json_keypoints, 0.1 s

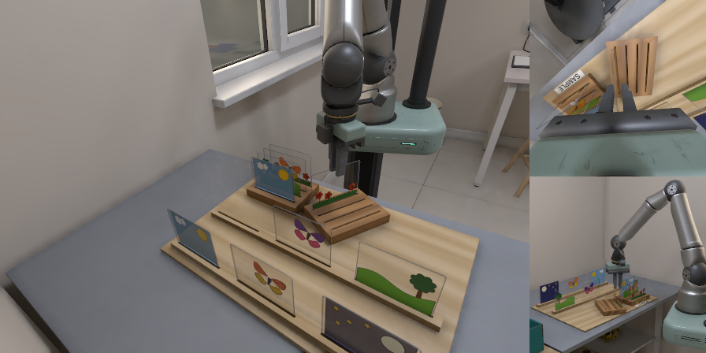R 430 -67 128, 0 0 -100, 77 64 0, 14. Base. Camera 1019 -27 493, -79 -29 -54, -29 95 -9
{"arm": {"points": [429.5, -67.3, 247.9, 416.5, -78.0, 127.9, 442.7, -56.4, 128.0]}, "base": [0.0, 0.0, 0.000]}

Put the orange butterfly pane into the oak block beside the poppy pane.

{"arm": {"points": [435.6, -69.1, 293.7, 419.3, -82.0, 173.7, 452.1, -55.9, 173.7]}}
